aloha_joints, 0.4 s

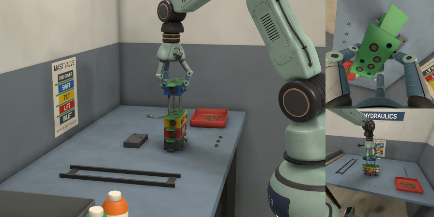R joints 57 15 95 10 63 -37, 267 -400 212, 2 -2 -100, 91 -40 3, 46, tips 0 -53 147, 16 12 144, -16 12 144. Torso joints 199. Base. Camera 583 1232 505, -17 -96 -22, -98 17 0
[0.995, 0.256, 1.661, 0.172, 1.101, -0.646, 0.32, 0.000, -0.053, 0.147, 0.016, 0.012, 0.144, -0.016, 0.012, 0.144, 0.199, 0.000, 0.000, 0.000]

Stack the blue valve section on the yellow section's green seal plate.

[0.992, 0.265, 1.664, 0.166, 1.096, -0.642, 0.22, 0.000, -0.023, 0.140, 0.017, -0.005, 0.139, -0.016, -0.006, 0.139, 0.199, 0.000, 0.000, 0.000]
